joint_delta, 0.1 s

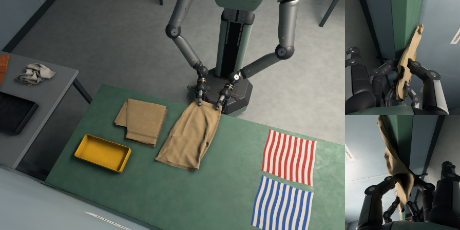R joints 44 21 -122 72 61 -39 -113, 599 -67 -2, 94 21 -26, -25 -7 -96, 4, tips 0 -15 143, 23 88 140, 0 7 143, -23 89 140. L joints 39 20 -113 72 60 -35 -119, 598 50 1, 94 -20 -26, 25 -5 97, 4, tips 0 15 143, 23 -93 137, 0 -7 143, -23 -92 138. Torso joints 823. Base. Camera 1321 145 1280, -41 -24 -88, -35 93 -10

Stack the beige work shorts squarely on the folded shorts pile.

R500500499501502500498499t500502500i500500500m500502501r500500500 L499501499502502500498499t500498500i500505503m500498501r500502501 B500500500
